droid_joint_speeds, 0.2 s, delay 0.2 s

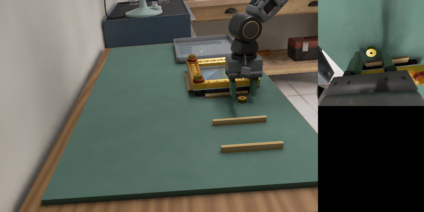R joints -31 21 111 0 48 104, 423 217 48, 1 0 -100, 96 30 1, 48. Torso joints 431. Base. Camera 359 1165 448, 30 -86 -42, -95 -29 -8

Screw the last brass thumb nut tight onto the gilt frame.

[-0.01, 0.06, 0.02, 0.00, -0.08, 0.01, 0.64, 0.000, 0.000, 0.000, 0.00]
